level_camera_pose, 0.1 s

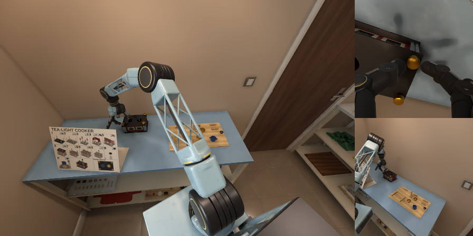R -431 752 722, 0 100 0, -93 0 -36, 23, tips 0 -25 175, 30 110 169, 0 22 178, -30 98 176. Base. Camera 1760, 0 70 71, 100 0 0
R392688431500600500407500464023t500500500i500500500m500500500r500500500 B500500500

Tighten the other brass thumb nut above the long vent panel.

R392685431500600500407500464033t500495500i500509493m500505500r500518488
